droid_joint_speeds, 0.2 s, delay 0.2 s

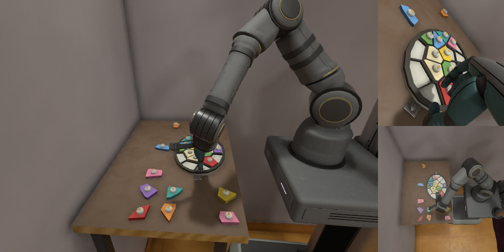R joints 22 36 49 119 116 -74 -28, 402 28 901, -1 1 -100, 6 -100 -1, 17, tips 14 19 90, 14 60 92, 5 37 62. Torso joints 578. Base. Camera 383 513 1289, 9 -88 -47, -99 -10 -1

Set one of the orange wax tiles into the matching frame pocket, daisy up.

[-0.58, 0.44, -0.06, -0.71, -0.17, -0.25, -0.29, 0.79, 0.000, 0.000, 0.000, 0.000, 0.000, 0.000, 0.000, 0.000, 0.000, 0.000, 0.000, 0.000, 0.00]
